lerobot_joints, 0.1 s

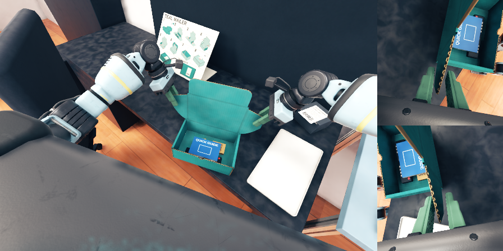R joints 101 25 -98 70 110 -61 -54, 576 -76 922, -2 45 -89, 100 3 -1, 20. L joints 67 32 -33 74 73 -96 -64, 565 245 920, -1 -46 -89, -100 -3 2, 20. Torso joints 472. Base. Head 21 53. Camera 138 27 1384, 56 22 -80, 36 -93 0
{"right_j1.pos": 101.4, "right_j2.pos": 24.7, "right_j3.pos": -98.1, "right_j4.pos": 70.2, "right_j5.pos": 110.2, "right_j6.pos": -61.0, "right_j7.pos": -53.5, "right_grip.pos": 18, "left_j1.pos": 66.7, "left_j2.pos": 32.1, "left_j3.pos": -33.3, "left_j4.pos": 74.5, "left_j5.pos": 73.3, "left_j6.pos": -96.4, "left_j7.pos": -64.3, "left_grip.pos": 18, "t1.pos": 472.1, "forward.pos": 0.0, "left.pos": 0.0, "turn_left.pos": 0.0, "pan.pos": 21.0, "tilt.pos": 52.9}

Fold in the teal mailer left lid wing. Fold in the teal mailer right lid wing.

{"right_j1.pos": 101.4, "right_j2.pos": 24.7, "right_j3.pos": -98.1, "right_j4.pos": 70.2, "right_j5.pos": 110.2, "right_j6.pos": -61.0, "right_j7.pos": -53.5, "right_grip.pos": 17, "left_j1.pos": 66.7, "left_j2.pos": 32.1, "left_j3.pos": -33.3, "left_j4.pos": 74.5, "left_j5.pos": 73.3, "left_j6.pos": -96.4, "left_j7.pos": -64.4, "left_grip.pos": 15, "t1.pos": 472.1, "forward.pos": 0.0, "left.pos": -0.1, "turn_left.pos": 0.0, "pan.pos": 21.0, "tilt.pos": 52.9}
